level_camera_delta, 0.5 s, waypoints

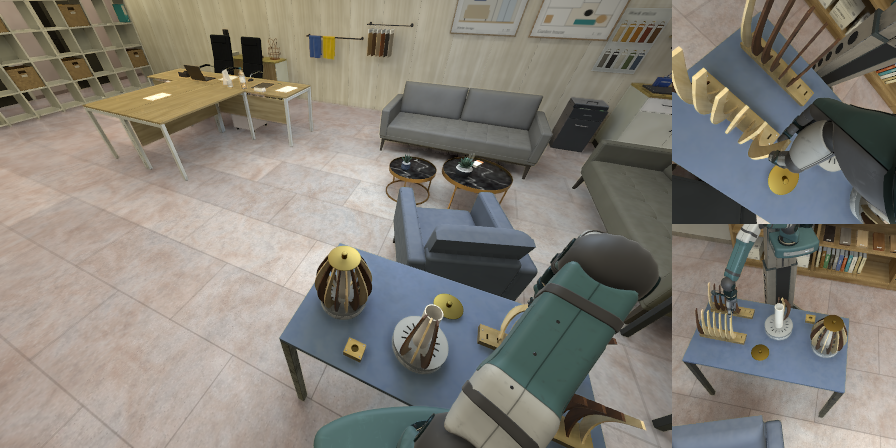R 619 749 443, 25 80 55, -34 60 -72, 5, tips 15 33 124, 15 62 125, 6 44 66. Base. Camera 1820, 0 66 75, 100 0 0

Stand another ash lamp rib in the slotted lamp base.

R453434538500469500495t501512497i502489497m500500497 B500500500
